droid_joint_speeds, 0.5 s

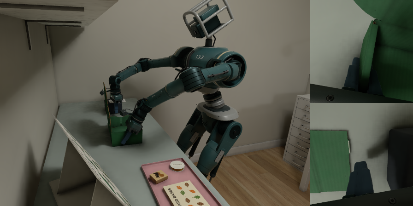R joints 76 47 -92 82 83 -76 29, 514 -282 38, 0 2 -100, 12 -99 -2, 0. L joints 91 26 -123 93 50 -48 87, 561 120 25, 53 -4 -85, -8 -100 -1, 9. Torso joints 375. Base. Camera 770 1066 532, -35 -89 -30, -93 36 2

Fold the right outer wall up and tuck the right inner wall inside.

[-0.08, -0.09, -0.01, -0.10, -0.04, 0.06, -0.03, 1.00, 0.00, 0.00, 0.00, 0.00, 0.00, 0.00, 0.00, 0.93, 0.000, 0.000, 0.000, 0.000]
